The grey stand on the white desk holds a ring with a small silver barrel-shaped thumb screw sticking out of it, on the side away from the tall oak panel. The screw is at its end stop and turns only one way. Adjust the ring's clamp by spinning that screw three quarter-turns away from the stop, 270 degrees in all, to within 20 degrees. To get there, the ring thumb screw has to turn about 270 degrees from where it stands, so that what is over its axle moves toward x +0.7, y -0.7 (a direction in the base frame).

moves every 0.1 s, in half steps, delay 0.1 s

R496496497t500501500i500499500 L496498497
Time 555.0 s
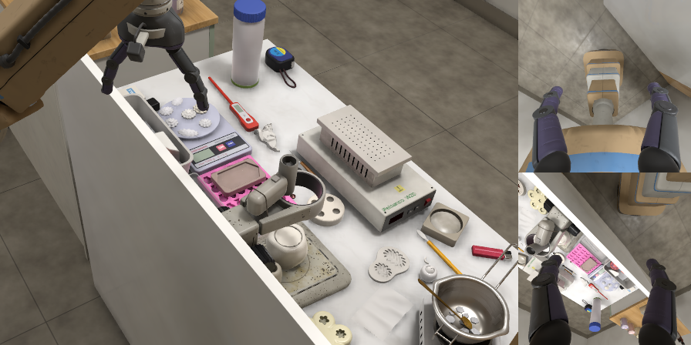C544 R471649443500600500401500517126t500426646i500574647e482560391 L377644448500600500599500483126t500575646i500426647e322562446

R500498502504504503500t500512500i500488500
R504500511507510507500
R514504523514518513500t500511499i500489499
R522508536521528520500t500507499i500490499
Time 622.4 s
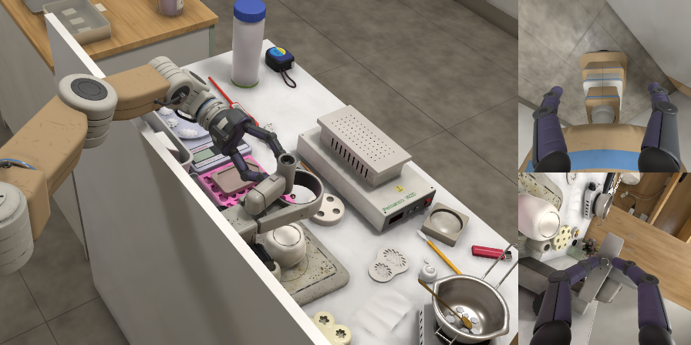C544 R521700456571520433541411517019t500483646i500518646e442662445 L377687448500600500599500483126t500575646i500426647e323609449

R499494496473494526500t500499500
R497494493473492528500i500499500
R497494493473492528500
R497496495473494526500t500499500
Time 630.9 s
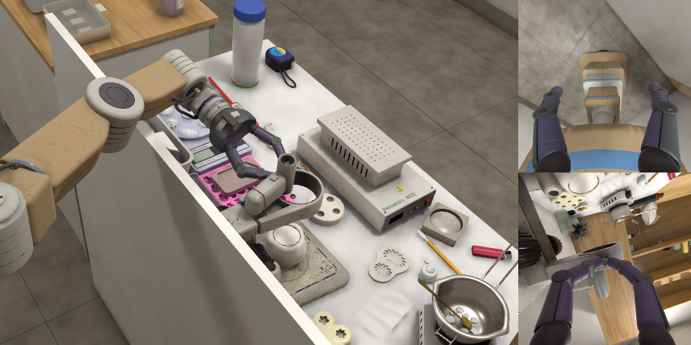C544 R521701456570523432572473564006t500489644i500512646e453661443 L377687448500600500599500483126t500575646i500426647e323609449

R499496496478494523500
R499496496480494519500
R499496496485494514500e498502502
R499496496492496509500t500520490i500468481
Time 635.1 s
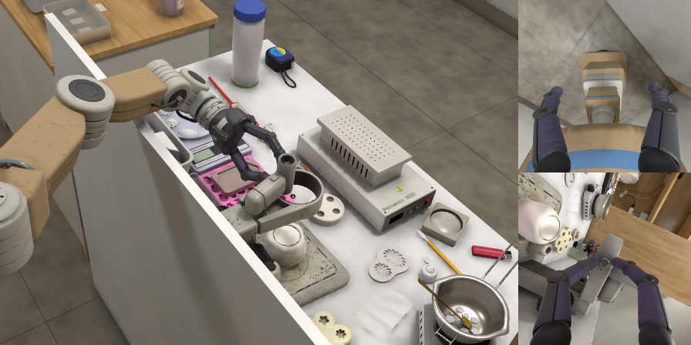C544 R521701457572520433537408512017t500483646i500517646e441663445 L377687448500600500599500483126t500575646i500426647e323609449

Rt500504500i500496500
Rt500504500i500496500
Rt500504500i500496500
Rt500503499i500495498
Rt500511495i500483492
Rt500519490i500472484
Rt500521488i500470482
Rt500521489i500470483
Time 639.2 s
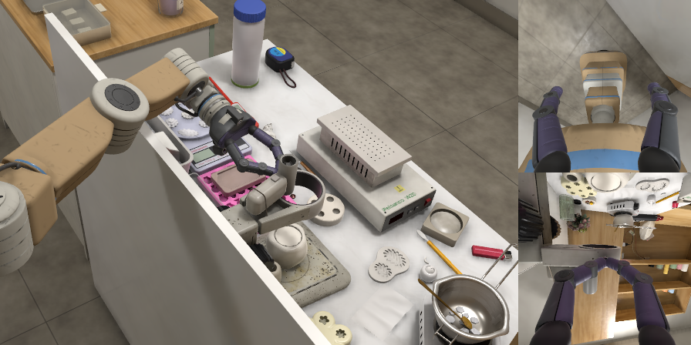C544 R521700457569524431571501571000t500495643i500508645e454662442 L377687448500600500599500483126t500575646i500426647e323609449

R499496494497500506500t500485504i500512502
R499496492494500509500t500488503i500509502
Rt500496501i500503501
R497496493498500502500t500501500
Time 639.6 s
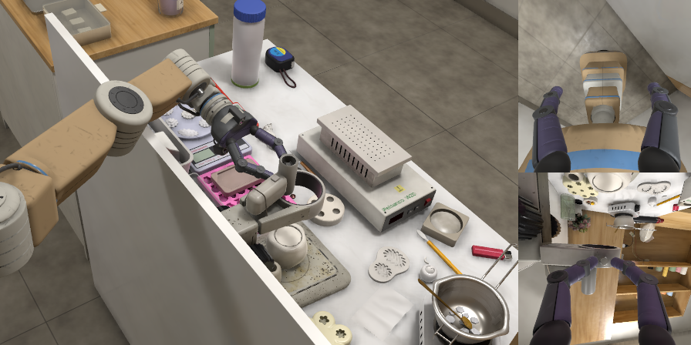C544 R522700457568524431571505571021t500480646i500518646e456662442 L377687448500600500599500483126t500575646i500426647e323609449

hold
hold
hold
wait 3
R495494491e494500501
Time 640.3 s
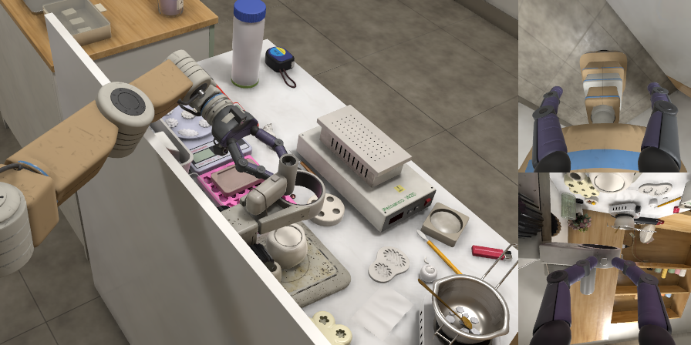C544 R522701457567524430570507571021t500481646i500518647e456662441 L377687448500600500599500483126t500575646i500426647e323609449

Re494500501
R495494493
hold
hold
R497496493502502500500
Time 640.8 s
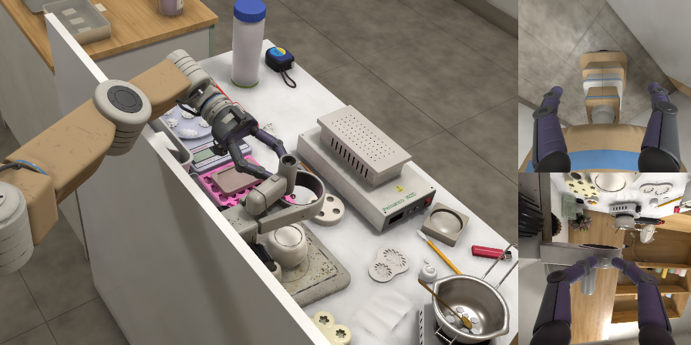C544 R522700456567524430571507571021t500481646i500518647e455662442 L377687448500600500599500483126t500575646i500426647e323609449

R499494492
R500494490504502501500
R500494488
hold
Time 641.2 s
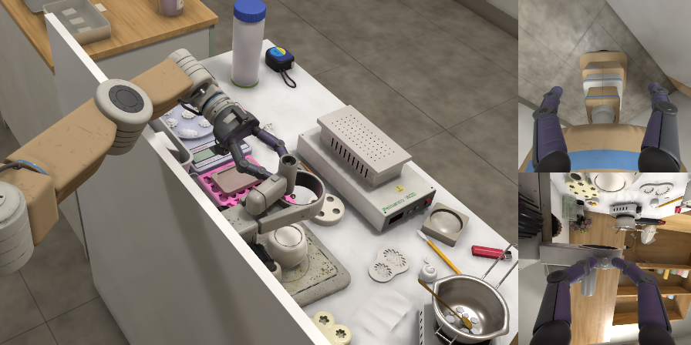C544 R522700456566526430571506570021t500481646i500518647e456661442 L377687448500600500599500483126t500575646i500426647e323609449

hold
hold
Rt500505500i500494500
R500496490
Rt500505500i500494500
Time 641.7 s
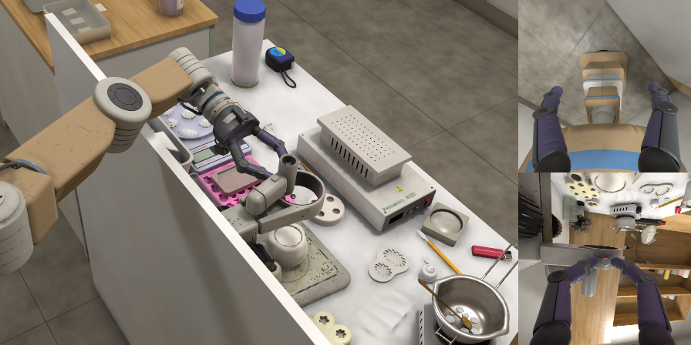C544 R522700456566526430572506570016t500483646i500516647e455661442 L377687448500600500599500483126t500575646i500426647e323609449

Rt500505500i500499499
R502496490t500505500i500499499
Rt500505500
Rt500502499i500493498
Rt500505497i500486495
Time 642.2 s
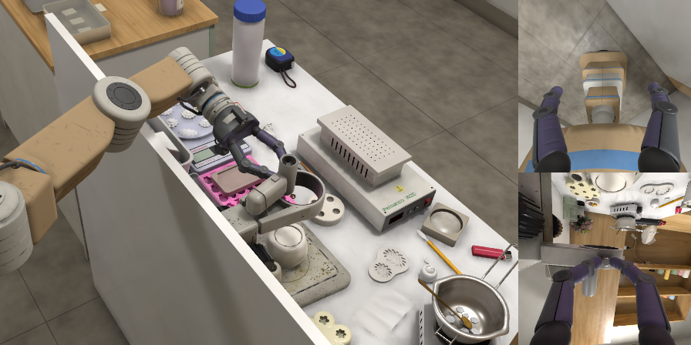C544 R522700456566526430572506570010t500489646i500516647e455661442 L377687448500600500599500483126t500575646i500426647e323609449

R501496492502500498500t500508496i500480492
R499496492503500496500t500509496
R497496491505502493500
R497496491510502488500i500483493
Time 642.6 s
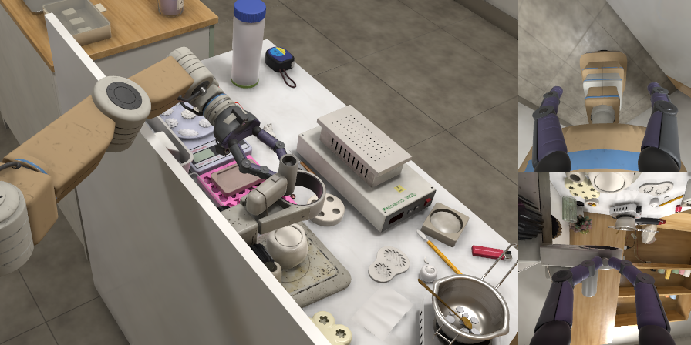C544 R522700455566526430572504569007t500489645i500513647e455660442 L377687448500600500599500483126t500575646i500426647e323609449

R497496491515504482500
R497494493522506477500
R497496493525508474500
R497494493528508470500
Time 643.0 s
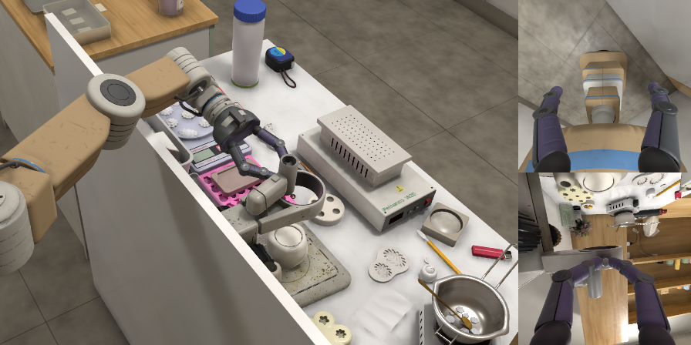C544 R522700455567526431574486566007t500489645i500513647e453660443 L377687448500600500599500483126t500575646i500426647e323609449

R497496493528510470500
R497494493529510471500
R497494493528508470500
R497494493528508468500
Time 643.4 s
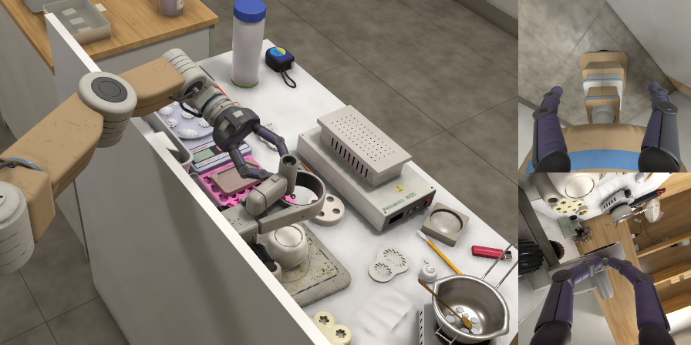C544 R522700456568525431572459556007t500488646i500512646e450660444 L377687448500600500599500483126t500575646i500426647e323609449

R495496495528508470500
R495496495529508471500
R495496495529508471500
R495496495529508471500
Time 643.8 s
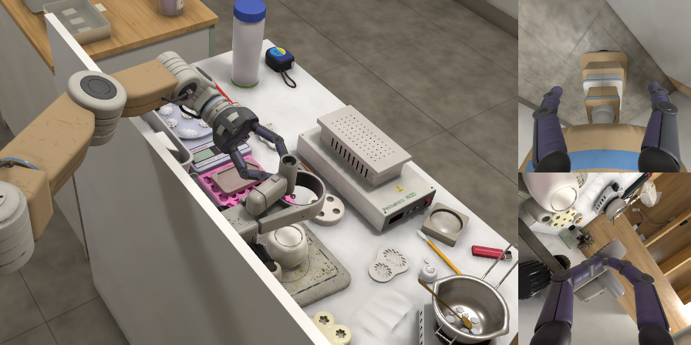C544 R522700456569524432563434541007t500488646i500512646e446660445 L377687448500600500599500483126t500575646i500426647e323609449

R495496495529508471500
R495496495529508471500
R495496495528508470500
R494496497525506476500t500511495i500485494
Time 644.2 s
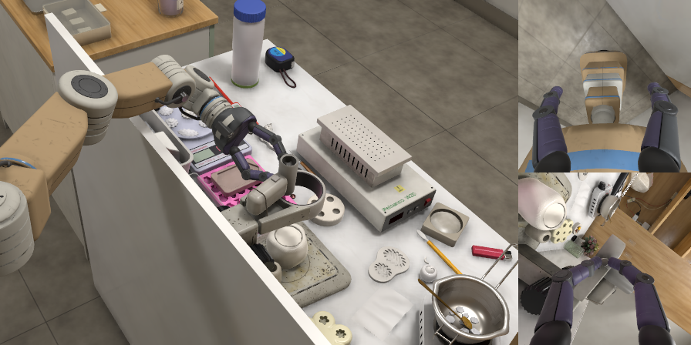C544 R522700456570523433550416522007t500488646i500512646e442661445 L377687448500600500599500483126t500575646i500426647e323609449

R494496497522506479500
R494496497515504484500
R495496495510502490500
hold
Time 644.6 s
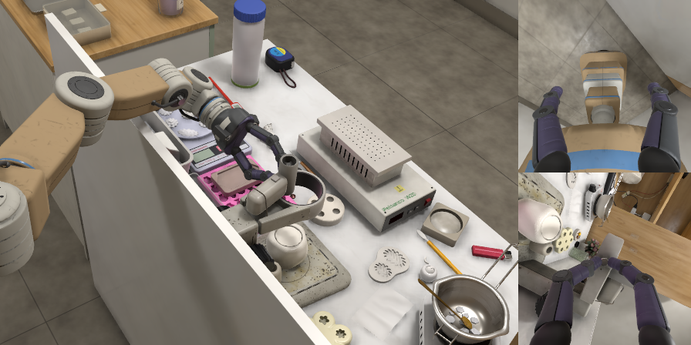C544 R522700456571522433538408510007t500488646i500512646e441662446 L377687448500600500599500483126t500575646i500426647e323609449

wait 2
Rt500509496i500489496
Rt500503499i500496499
Rt500499500i500501500
Rt500497500i500503500
R496496497t500495500i500505500
hold
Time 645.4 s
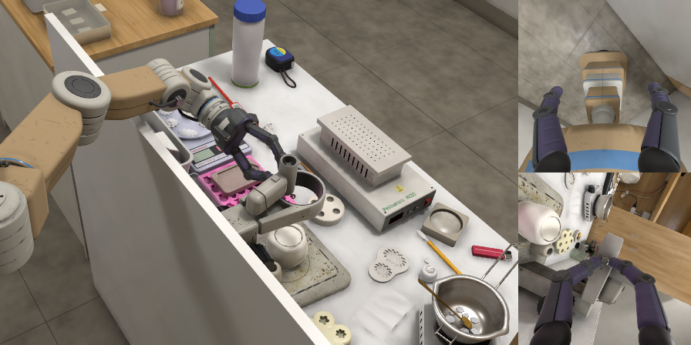C544 R522700456571523433537408508012t500485646i500514646e439662446 L377687448500600500599500483126t500575646i500426647e323609449

Rt500497500
R497496495
hold
hold
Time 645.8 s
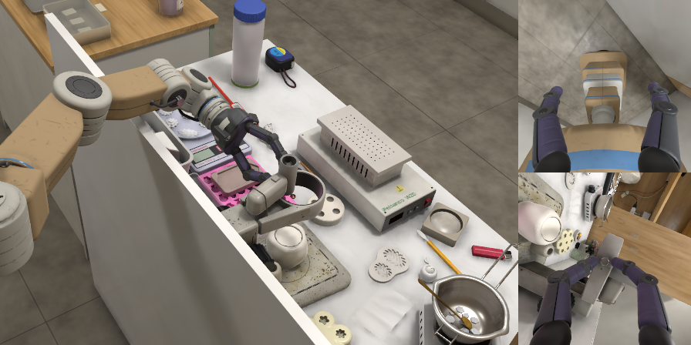C544 R522700456571523433537408508019t500482646i500517646e440662446 L377687448500600500599500483126t500575646i500426647e323609449

hold
R497496495498500502500
R497496495495500505500i500501501
R499496496490498510500
R498494498485496516500
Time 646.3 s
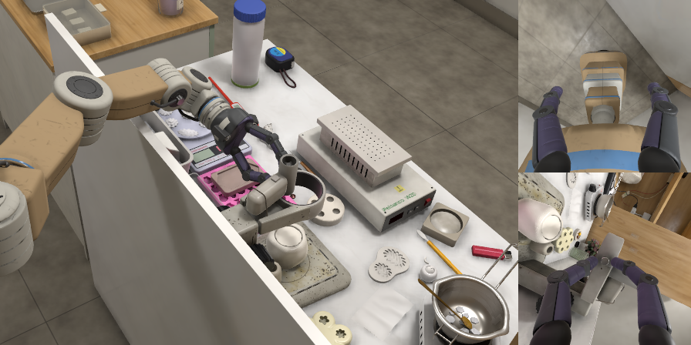C544 R522700456571523433540409511019t500482646i500517647e440662446 L377687448500600500599500483126t500575646i500426647e323609449

R499494496480494521500i500501500
R497496495477494524500
R497496495475494526500
R496496497473494528500
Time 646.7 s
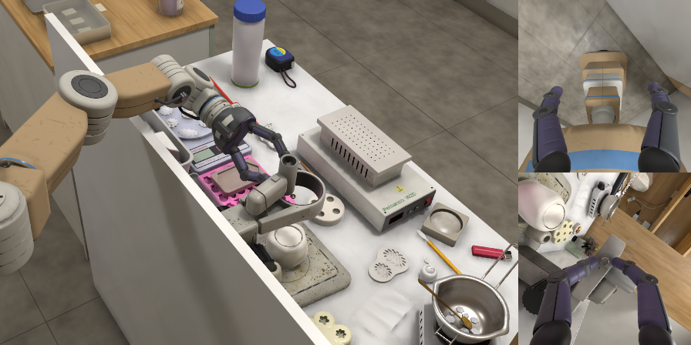C544 R522700456570524432552419525020t500482646i500518647e442661445 L377687448500600500599500483126t500575646i500426647e323609449

R497494495473492528500
R497494495475492526500
R497494495475492526500
R499496496475494528500
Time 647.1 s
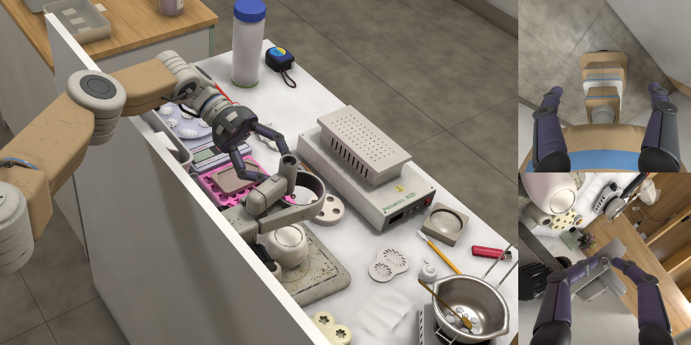C544 R522700456569525432565436542020t500482646i500518647e446660445 L377687448500600500599500483126t500575646i500426647e323609449

R499496496475494528500
R497496493477492526500
R497494493475492528500
R495494495475492528500
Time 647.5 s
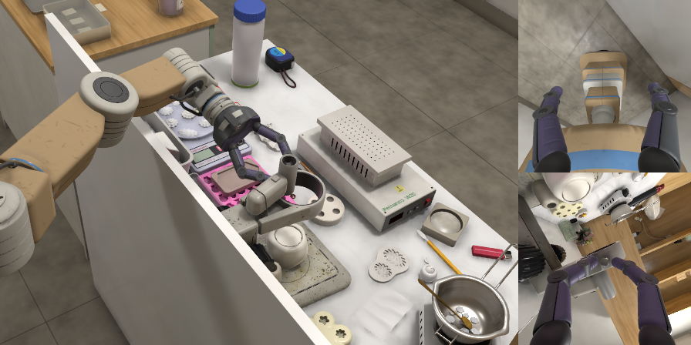C544 R522700456567527431573459555020t500482646i500518647e450660444 L377687448500600500599500483126t500575646i500426647e323609449

R497496493475492528500
R497496493477492526500
R497496493480494523500
R497494493482496519500
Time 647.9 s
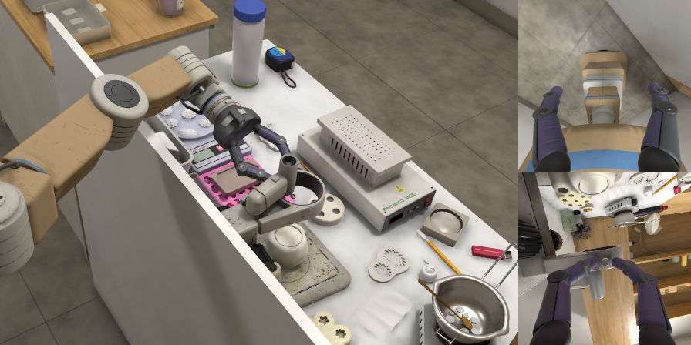C544 R522700456566528430575484564020t500482646i500518647e454660443 L377687448500600500599500483126t500575646i500426647e323609449

R497496493487496514500
R495496493492496509500
hold
hold
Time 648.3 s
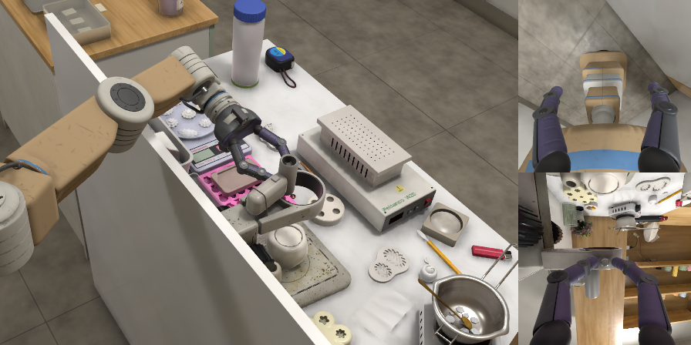C544 R522701456565528430574497567020t500482646i500518647e456660442 L377687448500600500599500483126t500575646i500426647e323609449

R497494493
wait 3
Rt500505500i500495500
hold
Rt500505500i500495500
Rt500505500i500495500
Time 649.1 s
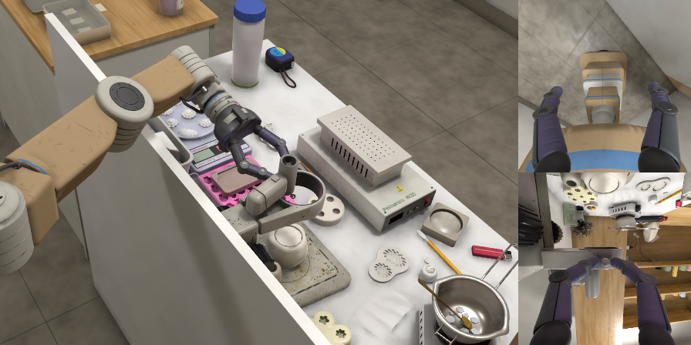C544 R522700456565528430574496567014t500485646i500515647e456660442 L377687448500600500599500483126t500575646i500426647e323609449

Rt500505500i500499500
Rt500501499i500497499
Rt500505497i500491496
Rt500508496i500485494
Rt500511495i500483492
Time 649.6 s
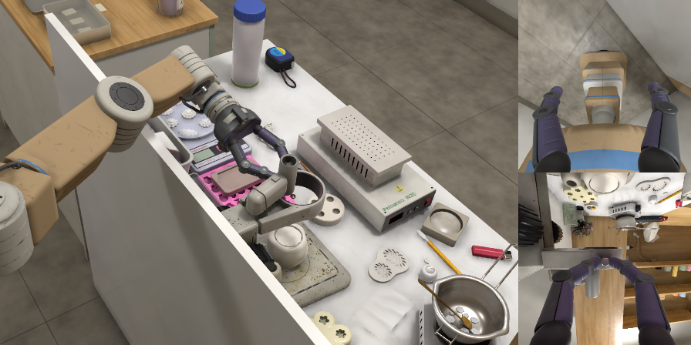C544 R522700456565528430574496567010t500487646i500514647e456660442 L377687448500600500599500483126t500575646i500426647e323609449

hold
Rt500509496i500486494
Rt500505498i500491497
Rt500504499i500493498
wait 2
R497496493503502496500i500492497
R497496493505502493500
R497496493510504488500
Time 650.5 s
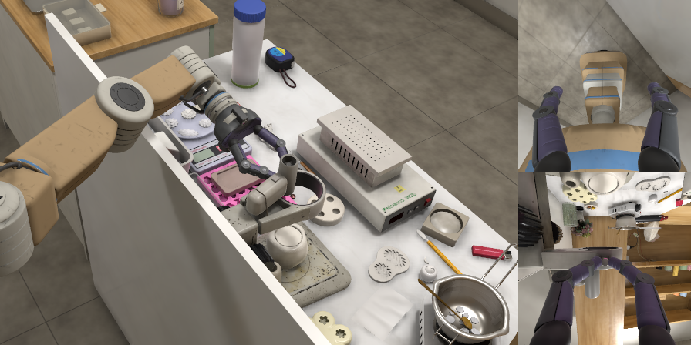C544 R522700456565528429575495566009t500488646i500513647e456660442 L377687448500600500599500483126t500575646i500426647e323609449

R497496495515504482500
R497496495520506477500
R495496495525508474500
R495494495525508472500
